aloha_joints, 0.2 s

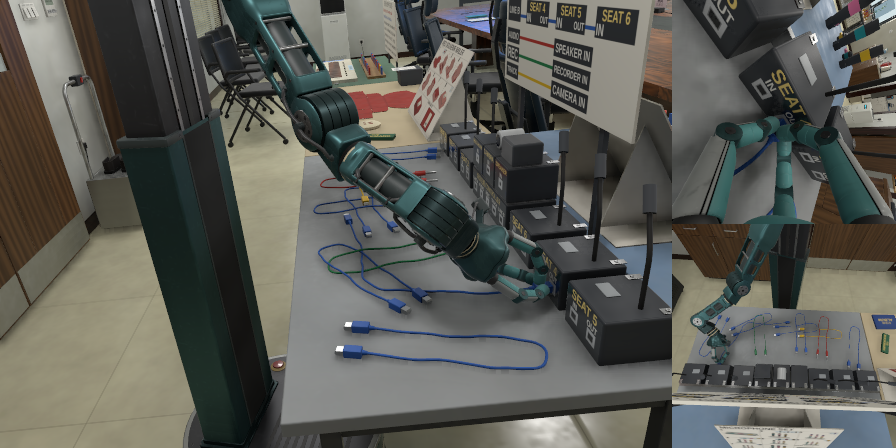R joints 39 35 40 44 -90 -18, 589 -193 44, 80 22 -56, 50 -76 42, 4, tips 0 -15 152, -1 0 145, -13 8 152. Torso joints 707. Base. Camera 484 -946 508, -25 87 -43, 97 23 -10
[0.687, 0.612, 0.693, 0.765, -1.573, -0.319, 0.03, 0.000, -0.015, 0.152, -0.001, 0.000, 0.145, -0.013, 0.008, 0.152, 0.707, 0.000, 0.000, 0.000]

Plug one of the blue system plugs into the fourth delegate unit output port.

[0.689, 0.639, 0.596, 0.812, -1.508, -0.407, 0.01, -0.001, 0.006, 0.140, -0.008, -0.003, 0.140, 0.011, -0.010, 0.134, 0.707, 0.000, 0.000, 0.000]
